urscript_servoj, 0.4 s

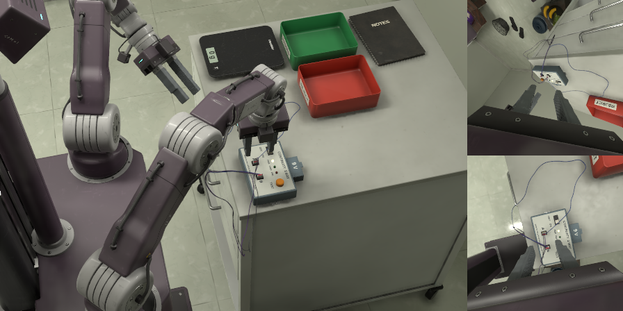R joints -41 49 64 7 62 128, 425 170 779, 0 15 -99, 100 0 0, 45. L joints 73 37 111 43 80 -135, 294 352 809, 48 -70 -53, 67 69 -29, 40. Torso joints 606. Camera 142 -792 2083, 13 59 -80, 97 -23 -1
servoj([-0.7172, 0.8485, 1.1084, 0.1231, 1.0863, 2.2404]) # right
rq_move(151) # right
servoj([1.2692, 0.6466, 1.9407, 0.7457, 1.3893, -2.3586]) # left
rq_move(162) # left
set_torso([0.606])

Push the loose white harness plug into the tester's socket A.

servoj([-0.6096, 0.6174, 1.3271, 0.2985, 1.0337, 2.0538]) # right
servoj([1.2693, 0.6474, 1.9392, 0.7455, 1.3894, -2.3577]) # left
